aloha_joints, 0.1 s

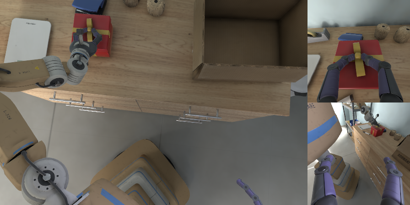R joints 81 45 -69 106 -55 41 152, 321 -67 1150, -31 83 -46, 94 32 -4, 126, tips 0 -74 146, 0 74 147. L joints 59 94 -104 111 -1 -54 -149, 339 670 946, 54 61 -58, 74 -67 -2, 10, tips 0 12 145, 0 -15 146. Torso joints 567. Camera 285 210 1877, 8 10 -99, 78 -62 0
[1.026, 1.647, -1.810, 1.931, -0.010, -0.949, -2.608, 0.08, 0.000, 0.012, 0.145, 0.000, -0.015, 0.146, 1.418, 0.777, -1.212, 1.858, -0.964, 0.710, 2.656, 1.00, 0.000, -0.074, 0.146, 0.000, 0.074, 0.147, 0.567]

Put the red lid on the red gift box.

[1.013, 1.636, -1.820, 1.919, 0.019, -0.948, -2.616, 0.00, 0.000, 0.000, 0.140, 0.000, 0.003, 0.138, 1.418, 0.777, -1.212, 1.858, -0.964, 0.710, 2.656, 1.00, 0.000, -0.074, 0.146, 0.000, 0.074, 0.147, 0.567]
